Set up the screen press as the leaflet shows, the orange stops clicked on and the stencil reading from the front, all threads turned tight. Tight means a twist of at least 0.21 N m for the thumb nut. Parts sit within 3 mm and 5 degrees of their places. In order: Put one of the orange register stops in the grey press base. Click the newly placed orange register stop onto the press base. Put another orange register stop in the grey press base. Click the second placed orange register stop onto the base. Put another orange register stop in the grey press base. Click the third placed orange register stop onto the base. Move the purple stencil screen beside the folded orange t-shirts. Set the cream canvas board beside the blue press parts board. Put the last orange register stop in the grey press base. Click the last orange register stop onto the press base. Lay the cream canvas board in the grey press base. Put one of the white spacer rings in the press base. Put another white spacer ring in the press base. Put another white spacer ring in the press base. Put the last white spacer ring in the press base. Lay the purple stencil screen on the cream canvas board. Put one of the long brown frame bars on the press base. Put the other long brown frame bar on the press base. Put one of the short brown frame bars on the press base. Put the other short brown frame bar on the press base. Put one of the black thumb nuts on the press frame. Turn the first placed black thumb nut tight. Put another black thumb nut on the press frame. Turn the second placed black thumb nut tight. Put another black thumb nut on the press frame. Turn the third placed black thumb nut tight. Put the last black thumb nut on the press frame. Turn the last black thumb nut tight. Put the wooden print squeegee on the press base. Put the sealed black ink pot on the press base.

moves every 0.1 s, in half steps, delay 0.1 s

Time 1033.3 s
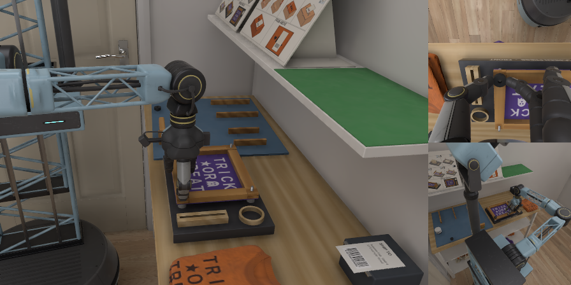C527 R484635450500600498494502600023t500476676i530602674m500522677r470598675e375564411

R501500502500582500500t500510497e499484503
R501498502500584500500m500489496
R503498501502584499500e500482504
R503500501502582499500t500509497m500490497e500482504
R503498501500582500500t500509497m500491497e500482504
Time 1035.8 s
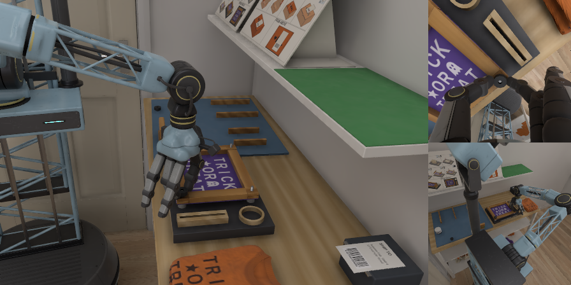C527 R484635450500600499434499425023t500476676i530605673m500523678r470598675e377531423

R500500500500564500500t500499500i500499501m500500499e504478514
R500500500500528500500t500499500i500496503m500501500
Rt500499500i500498502
R500500500500500500500t500495500i500502499m500503500r500503498
Rt500494500m500504500
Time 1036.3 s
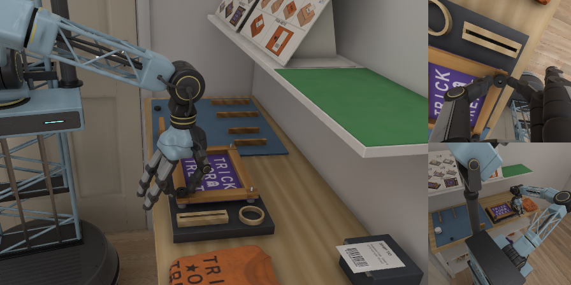C527 R484635450500600499412499453027t500475676i530602674m500525678r470598675e378527426

Rt500496500
Ri500510493m500501500r500511493
R497498499500478500500r500515491
R498496501500442500500i500507495r500515490e494520485
R500496500500420500500i500512491r500513491
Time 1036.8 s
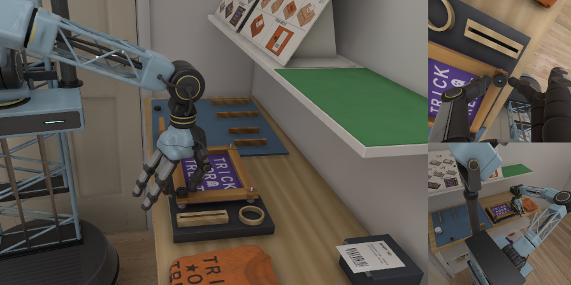C527 R484635450500600499418499443035t500470676i530610669m500528678r470612667e378527426

R500498500500414500500r500509493e493534481
R501498502500414500500i500508494r500507494e493536481
R499500498500416500500i500505496e493534481
R499500498500416500500i500505496r500502498e494532482
R500500500500414500500i500505495r500504496e495532484
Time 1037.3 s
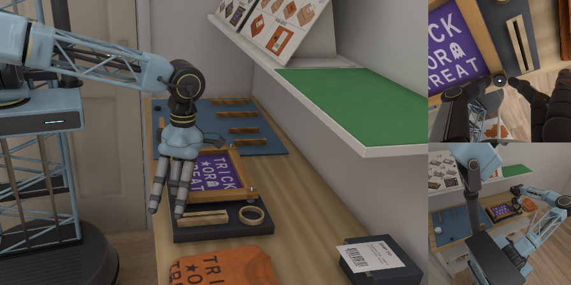C527 R484634450500600499483499401035t500470676i530620661m500528678r470621660e376536420

R499500503500414500500e498534485
R501498502500414500500i500504496
R500500500498416501500r500503497e500528488
R500500500500416500500
R500502500501418502500e498530489
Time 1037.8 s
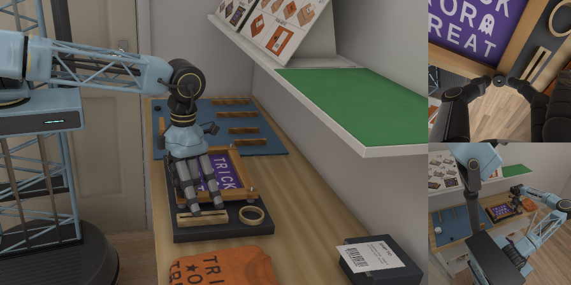C527 R484634450500600498560498420035t500470676i530621660m500528678r470621660e375544417

R500500500500418500500i500505496r500503497
R500500500500418500500e499526491
R500498500498418501500i500503497e498530489
R500500500498418501500r500503497
R498502501500418500500e501522495
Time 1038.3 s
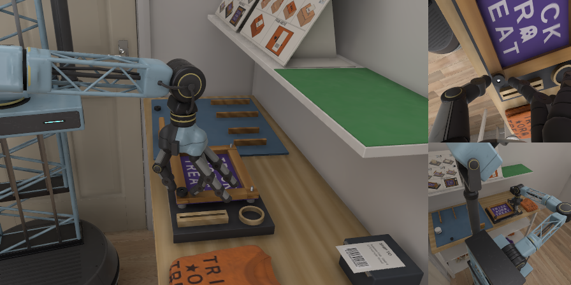C527 R484634450500600498599499485035t500470676i530625657m500528678r470619662e375551414

R498498501500418500500r500503497e499522494
R499500498500418500500r500506494
R500500500500418500500e501520495
R501498502498418501500e501522495
R498500501498418501500
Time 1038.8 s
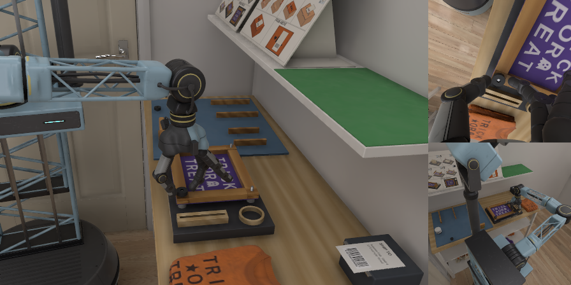C527 R484634450501600499581500558035t500470676i530625656m500528678r470618662e375557412

R498502501500418500500e502520496
R500500500500418500500e502520496
R500500500500418500500e502522496
R501500502498418501500t500503500m500498500
R500502500498418501500t500506500m500495500e503518498
